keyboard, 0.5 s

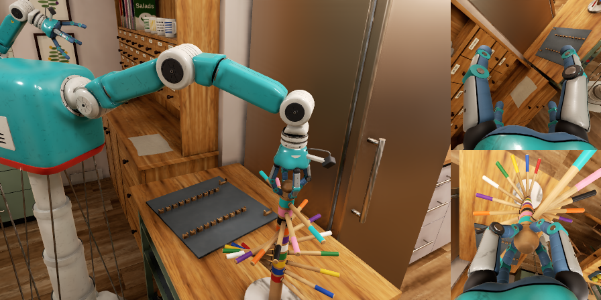R 167 401 657, 2 100 1, -99 2 -13, 22, tips 0 -15 122, 17 0 121, 0 20 121, -18 0 122. L -622 125 1356, 83 54 11, 22 -14 -97, 126, tips 0 73 123, 73 0 123, 0 -73 123, -73 0 123. Base. Camera 1628, 1 41 91, 100 -2 0

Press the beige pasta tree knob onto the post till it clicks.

R> r6 x15 thumb 0 0 -1 middle 0 -1 2 L> d5 r2 s2
